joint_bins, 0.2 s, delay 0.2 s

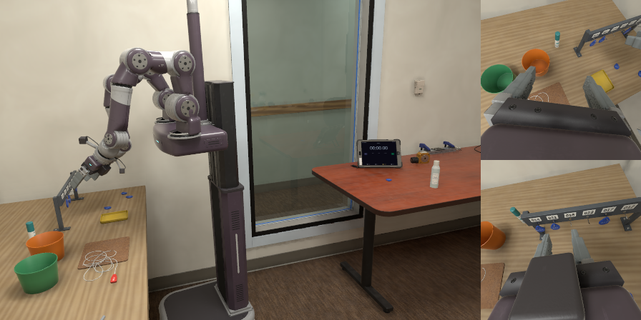R joints -7 25 73 90 10 -63 1, 459 -171 240, 82 -5 -58, -5 -100 1, 41. L joints 13 -2 75 93 118 38 15, 441 156 319, 58 -42 -70, -61 -79 -4, 94. Torso joints 872. Base. Camera 322 1496 710, -33 -90 -27, -93 36 -5

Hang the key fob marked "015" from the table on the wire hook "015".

135 115 123 141 119 138 127 111 128 128 128 128 128 128 128 255 128 128 128 128
